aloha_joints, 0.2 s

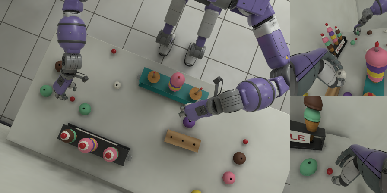R joints 99 61 -84 81 51 -49 69, 628 -392 811, 9 15 -99, 86 -51 0, 36, tips 15 21 124, 24 72 125, 6 72 125, -10 40 66. L joints 101 51 -53 108 87 -76 11, 514 129 1006, -11 -12 -99, -73 69 0, 27, tips 15 -25 125, 24 -66 126, 6 -68 125, -10 -42 57. Torso joints 373. Base. Camera 695 16 2256, -12 -5 -99, -37 93 0
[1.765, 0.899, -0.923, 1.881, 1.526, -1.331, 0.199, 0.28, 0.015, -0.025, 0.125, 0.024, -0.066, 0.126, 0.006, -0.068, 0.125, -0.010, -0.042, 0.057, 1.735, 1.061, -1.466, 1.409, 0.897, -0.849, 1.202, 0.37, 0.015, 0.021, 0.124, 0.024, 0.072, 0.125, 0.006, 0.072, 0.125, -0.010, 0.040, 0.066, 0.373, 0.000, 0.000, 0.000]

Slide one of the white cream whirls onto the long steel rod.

[1.842, 0.827, -0.899, 1.907, 1.613, -1.418, 0.201, 0.13, 0.015, -0.034, 0.123, 0.023, -0.062, 0.125, 0.006, -0.066, 0.125, -0.010, -0.042, 0.057, 1.735, 1.061, -1.466, 1.410, 0.896, -0.848, 1.202, 0.38, 0.015, 0.021, 0.124, 0.024, 0.073, 0.125, 0.006, 0.071, 0.125, -0.010, 0.040, 0.067, 0.373, 0.000, 0.000, 0.000]
